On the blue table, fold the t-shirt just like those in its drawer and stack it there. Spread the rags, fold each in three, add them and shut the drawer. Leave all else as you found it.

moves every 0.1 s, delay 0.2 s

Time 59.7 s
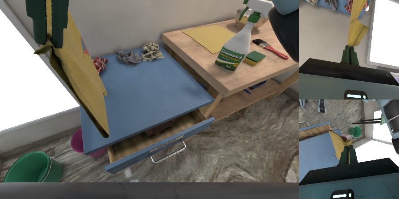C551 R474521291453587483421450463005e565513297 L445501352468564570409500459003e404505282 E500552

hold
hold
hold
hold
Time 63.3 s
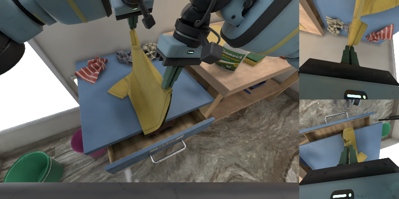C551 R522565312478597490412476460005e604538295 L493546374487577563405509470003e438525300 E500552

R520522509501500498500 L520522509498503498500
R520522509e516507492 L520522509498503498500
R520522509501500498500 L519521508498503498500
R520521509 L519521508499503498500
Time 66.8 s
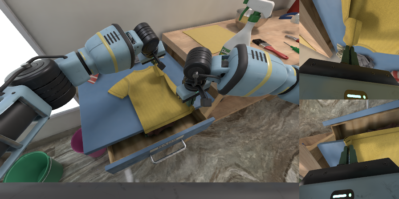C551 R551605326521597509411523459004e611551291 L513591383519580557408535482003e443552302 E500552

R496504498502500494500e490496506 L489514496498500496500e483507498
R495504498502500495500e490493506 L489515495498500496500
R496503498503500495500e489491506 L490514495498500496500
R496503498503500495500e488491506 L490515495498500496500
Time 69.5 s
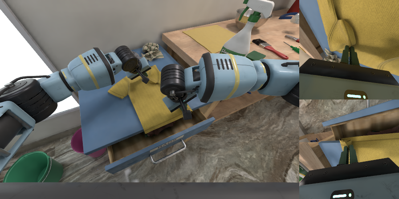C551 R545609323539591517418542462011e598544297 L501607378530580552413546480012e427562298 E500552

hold
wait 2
R498496499 L498496498
R496491498e498489501 L497491496
R494487497e494481502 L495485494
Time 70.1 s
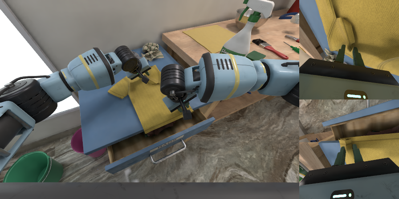C551 R545609323539591517418543462023e598544297 L501607378530580552413546480024e427562298 E500552

R494485497e496481501 L493483493
R493484497499500502500e498487500 L491483492499499501500
R494484496498500504503e501492499 L490484492498498503504
R494484496498500505500e505494498 L490485492497498505500
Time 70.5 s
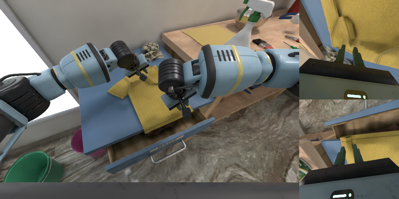C551 R543603322539591517418542462023e596538298 L499600375530580552413546480024e424560298 E500552

R494485496497500506503e505497498 L489484492496497506500
R494486496497500506500 L488484491496497506500
R495487496497500506500 L487485491496496506504
R494486496497500506500 L486486492496496507500
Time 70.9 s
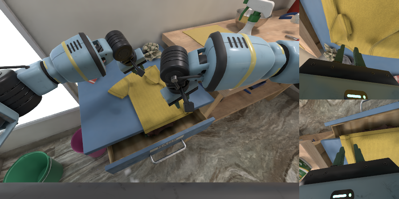C551 R540596320531594514415534460028e597535297 L494593371522584549411538474028e421555298 E500552

R494486496497500506504 L487486492496497507500
R495487497497500506500 L486486491496497506500
R495488497497500506500 L485487491496497506503
R496491498498501505500 L488489494497497505500
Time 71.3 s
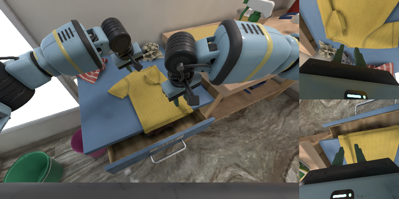C551 R538590318523597510412525459032e600534296 L488587368512588545410528468032e420549298 E500552

R497494498499501504500 L492493496498498503500
R499497499499500502500 L496496498499499502500
L498499499
hold
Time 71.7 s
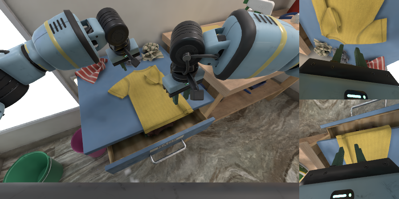C551 R536586317516598507410517459032e602533295 L484583365504591542409521464035e419546298 E500552

hold
R489501496499500501500 L493501497498500501500
R478502492499500503500 L485503493496499503500
R467506488498500505500 L477507490493499504500e487496495
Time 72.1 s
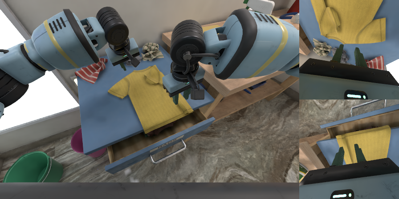C551 R536586317516598507410517459032e602533295 L483583365504591542409521463035e419546298 E500552

R463509486497500506500 L473511488492499505500
R463513487497500507500 L473514488491499506500
R466516488497500507500 L475518488491499506500
R471518490497500506500 L477520490491499505500
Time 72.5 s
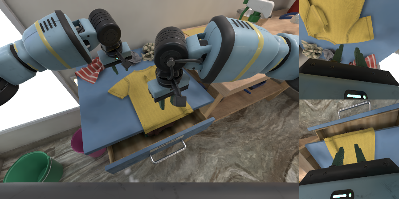C551 R522590312509600503409509459032e594535298 L473587360497594533409511460035e414545297 E500552

R474521492498500505500 L480522491492499503497
R478527494e485513503 L483527492494500501500
R483531496 L485532493495500499500
R488528498 L490529495496500499500
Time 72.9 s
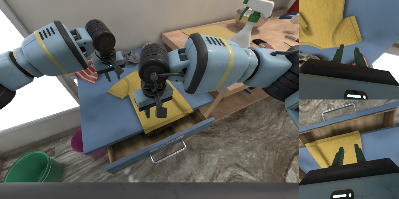C551 R508600308501600500409500459032e585543301 L463598356491598520409500459032e410549294 E500552

R493521498 L493521497497500499500
R497511499 L498511498
hold
L500500500
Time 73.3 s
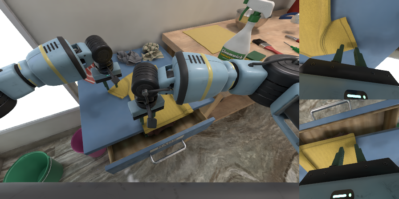C551 R505609307501600500409500459032e581547301 L460607354493599515409500459032e408554293 E500552

hold
hold
R501502501 L500502500
R501505501 L500504500
R501507500 L500506501
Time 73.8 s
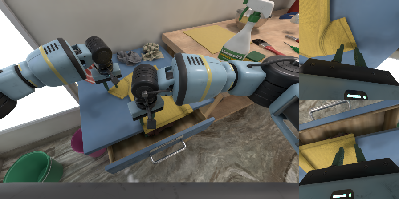C551 R505609307500600500409500459032e581548301 L460607354493599516409500459032e408554293 E500552

R500508500 L500507501
R500507500 L500506501
R500505500 L500505501
R500502500500500500497
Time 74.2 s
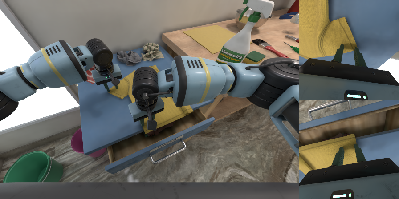C551 R505612307501600500409500459032e581549301 L460609355493599516409500459032e408555293 E500552

R500501500500500500508
R500501500
hold
hold
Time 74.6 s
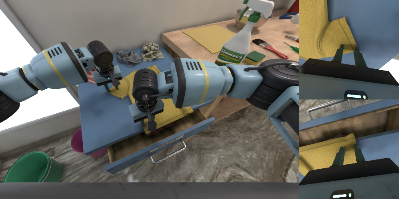C551 R505613307501600500409500458030e581550301 L460611355493599516409500459032e408556293 E500552

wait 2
R500502500 L500501500
L499503500
L499504500
R500503500 L500503501500500500497
L500503501
L500504501
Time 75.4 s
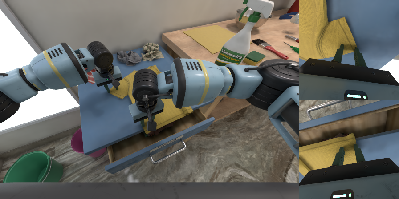C551 R505613307501600500409500458030e581550301 L460611355493598516409500459032e408556293 E500552

hold
R501503500499500500493 L500504500500500500495
R501503501 L501504501
R502503501500500500494 L502503501500500500494
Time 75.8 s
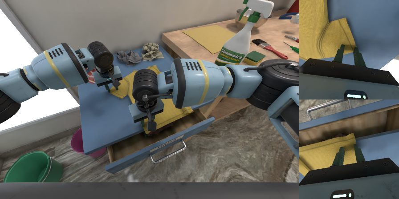C551 R505613308501600500409500458030e581550301 L460612355493598516409500459024e408556293 E500552

R503503502 L503504501
R503503502500500500495 L502504501500500500495
R504503502 L503504501
R504503502500500500495 L503504502499500500495
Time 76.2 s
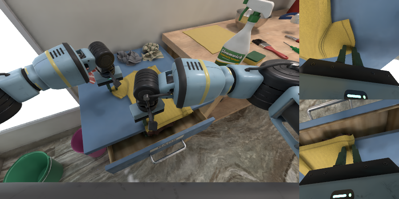C551 R506613308500600500409500458014e582550301 L461611356493598516409500459014e409557293 E500552

R504503502 L503504502
R504503502499500500495 L503503501500500500495
R504503502 L503503501
R504503502 L504504502
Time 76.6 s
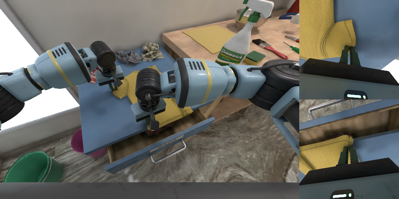C551 R507613308500600500409500458002e583550301 L462611356492598516409500459002e410557294 E500552

hold
hold
R501504501500500500490 L500503500500500499490
hold
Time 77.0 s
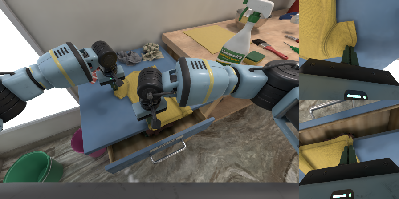C551 R508613309500600499409500458002e584550301 L463611357492598516409500459002e411557294 E500552

hold
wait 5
R502502501 L501498501500500501500
R502500501499500502500 L502492501502500501500
R503497501498500504500 L504485502503500502500
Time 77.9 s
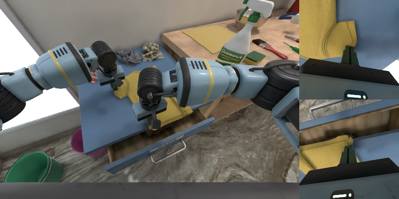C551 R508613309500600500409500458002e584550301 L463611357493598516409500459002e411556294 E500552

R503494500498501505500 L505480503504500502500
R502493500498501506500 L507479503504500502500
R502494501498500506500 L507480504504500502500
R503494501497500505500 L509481504504500502500
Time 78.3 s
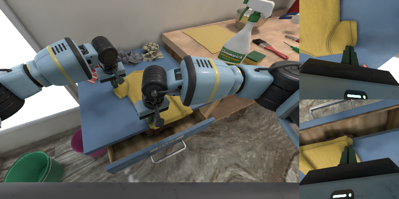C551 R509611309495600498409495459002e587550300 L464606357491598520409500459002e412554295 E500552

R504494501497500505500 L510483504504500502500
R503495501498500506500 L510485505504500502500
R503495501498500506500 L511487505504500502500
R504495501497500506500 L513487506504500503500
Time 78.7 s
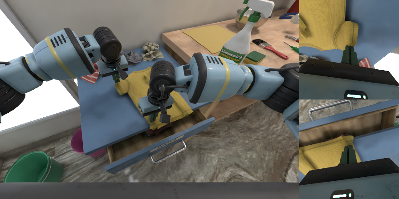C551 R510609309487599494410486459002e593551298 L468598359488596526409500459002e414551296 E500552

R505495502497500507500 L514487507505500503500
R505496502497500507500 L516488508505500503500e515490505
R505496502497500506500 L517489508504500503500e519490506
R505496502497500506500 L519489509504500502500e521492506
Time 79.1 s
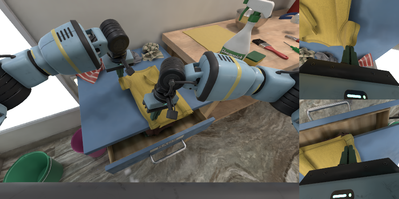C551 R512606310477597490412475460002e600553296 L474591362484593533409499459002e421546299 E500552

R505497502497500506500 L519491509504500502500e521494505
R505498502497500507500 L519494509505500502500
R505498503497500507500 L518496509505500503500
R506499503497500506500 L517499508504500503500
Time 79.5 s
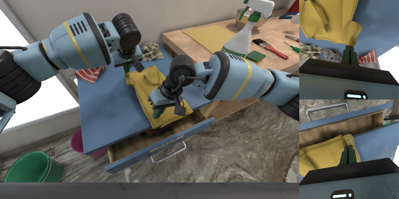C551 R514605311468594486415465461002e605555293 L482587365480590538409498458002e430543301 E500552

R505500502497500506500 L518501508503500502500
R505500502497500506500 L518504508503500501500
R505501502497500506500 L518506508503500502500
R505502503498500506500 L518508508503500502500
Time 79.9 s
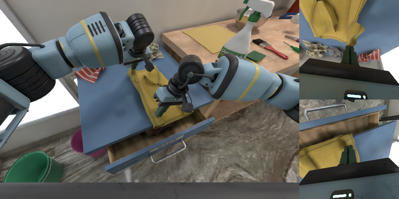C551 R516604312459590482418455463002e609558290 L490587369477587543409497458002e439544302 E500552

R505502502498500506500 L519509508503500502500
R505502502497500506500 L517510508503500502500
R505502502497500506500 L516510507503500502500
R505503502497500506500 L515511507503500502500
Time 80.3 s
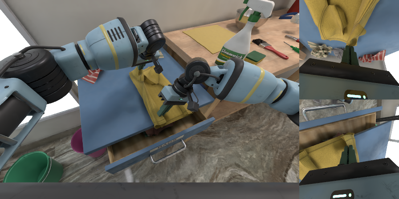C551 R518605313452585478423447465002e613561288 L497590372475585546409496458002e450545302 E500552

R504502502497500506500 L514511506503500502500
R505503502497501507500 L513513505503500502500
R505503503497501507500 L512515505503500501500
R505504502497500506500 L511516505503500501500
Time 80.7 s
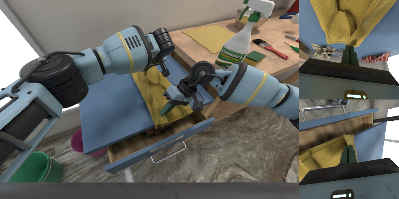C551 R520606313445580475427440467002e615563286 L503594375472582549410495457002e457547301 E500552

R504504502498500506500 L510517505502500502500
R503504501498500505500 L508514503502500502500
R502503501498500503500 L506510502
hold
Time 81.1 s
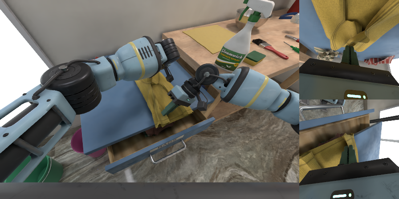C551 R522607314438573473433432470002e617567283 L508601377470580552410495457002e465551299 E500552

R500500500500500501500
hold
R500500500 L500500500
hold
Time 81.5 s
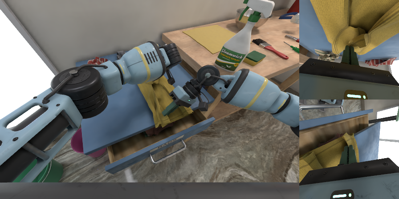C551 R523608314436571471435430471002e618568282 L509604378470579553410494457002e468553298 E500552

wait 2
R503501501 L500502500
R506502502 L501504500
R505501502
hold
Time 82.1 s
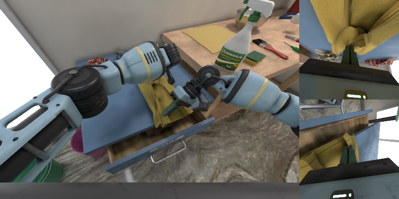C551 R523608315436571471435430471002e618568282 L509604378470579553410494457002e468553298 E500552

hold
hold
R500500500500500500520 L500500500500500500520
hold
hold
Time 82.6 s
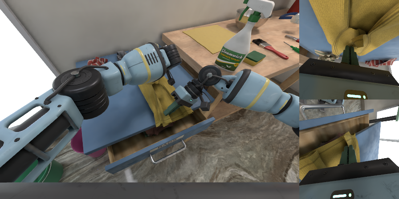C551 R524609315436571471435430471002e618568281 L509605378470579553410494457002e469553298 E500552

hold
hold
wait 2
R505495503 L502494497e497493501
R510489505 L503487493
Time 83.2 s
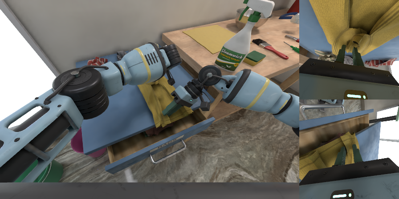C551 R524609315436571471435430471022e618568281 L509605378470579553410494457022e469553298 E500552

R514484506 L503481489
R514483505500499499500e506487500 L502480488
R510484503501499496500 L498481489498500499500
R506486501503500493500 L493484491496500498500
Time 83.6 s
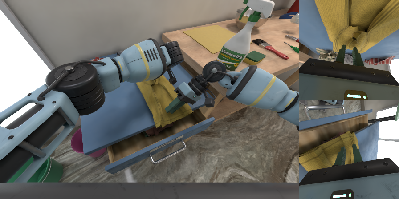C551 R528604317436571472435430471022e620566281 L510600375470579553410494457022e466550299 E500552

R503487499504500491500 L490486491495500497500
R503487498505500490500 L488487490495500496500
R503488498505500490500 L485488489495500496500
R504489498504500490500 L482488489495500497500
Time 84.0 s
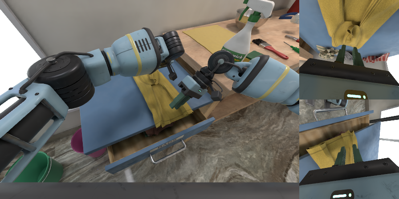C551 R531597318444579475428438468022e621558282 L507592370472583549410495457022e457546301 E500552

R503490499504500490500 L480489488495501497500
R503490499505500489500 L478491487495500497500e469494501
R502491498505500489500 L474492487495500496500
R502492498504500490500 L471493488495500496500
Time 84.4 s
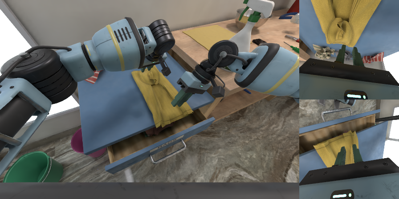C551 R533593317456588481420452464022e620552285 L500587365477587543409497459022e444544302 E500552

R501494499504500490500 L468495488495500496500
R501495499504500490500 L466497489494500497500
R500496498503500492500 L471499491495500498500
R500498499502500495500 L479500494497500498500
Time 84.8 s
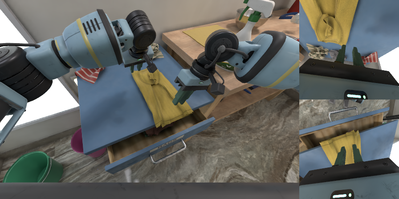C551 R533589316470595487414468461022e617547288 L487584359482591537409499459022e428544301 E500552

L489500497
R500500500501500499500
R500500500
hold
